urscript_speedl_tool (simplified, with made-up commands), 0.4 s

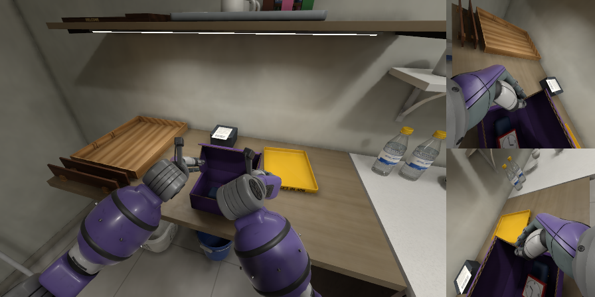R 105 372 408, -15 42 89, 94 34 1, 2, tips 14 37 124, 21 52 125, 4 56 126, -13 55 122. L -80 371 463, 63 42 66, 78 -33 -53, 2, tips 13 -37 125, 20 -52 125, 4 -56 127, -13 -54 123. Base. Camera 531, 0 57 82, 100 0 0

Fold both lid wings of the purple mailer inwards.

right: speedl(in_tool([-0.104, 0.011, -0.017, 0.14, 0.53, -0.25]), a=5)
right: rq_move(255)
right: set_thumb([0.000, 0.000, 0.000])
right: set_index([0.000, 0.000, 0.000])
right: set_middle([0.000, 0.000, 0.000])
right: set_ring([0.000, 0.000, 0.000])
left: speedl(in_tool([-0.102, -0.011, -0.018, -0.14, 0.54, 0.24]), a=5)
left: rq_move(255)
left: set_thumb([0.003, 0.000, 0.000])
left: set_index([0.000, 0.000, 0.000])
left: set_middle([0.001, 0.003, -0.003])
left: set_ring([-0.001, 0.003, -0.002])
set_base([0.000, 0.000, 0.000])
